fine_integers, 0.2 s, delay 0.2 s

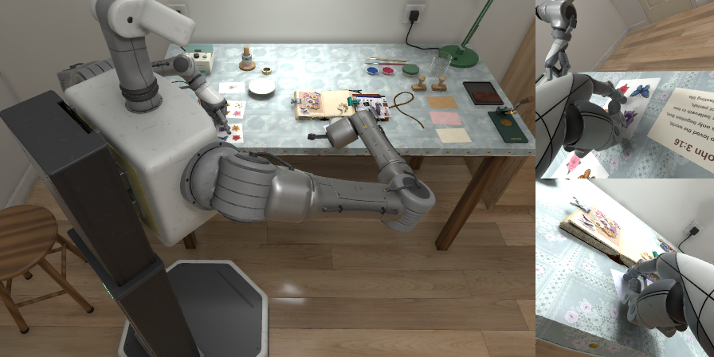R 668 -30 744, 19 13 -97, 81 54 23, 0, tips 27 86 102, 31 120 131, 6 43 70, -11 40 63. L 434 322 750, 3 -14 -99, -18 97 -14, 0, tips 27 -85 101, 31 -118 131, 6 -44 70, -10 -41 64. Camera -190 -584 1666, 46 48 -75, 71 -70 0
66763,-2985,74369,14311,26562,3112,0,2734,8593,10159,3145,11973,13055,583,4321,7034,-1115,4036,6306,43385,32250,75011,-2835,31036,-2248,0,2731,-8547,10112,3123,-11800,13125,556,-4366,7019,-1029,-4110,6373

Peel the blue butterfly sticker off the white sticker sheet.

66186,-3608,74239,14322,26570,3080,0,2765,8512,10235,3097,11838,13097,548,4267,6904,-1118,4038,6298,42881,31815,74908,-2815,31043,-2242,0,2731,-8480,10168,3133,-11770,13133,630,-4393,6894,-1026,-4113,6365
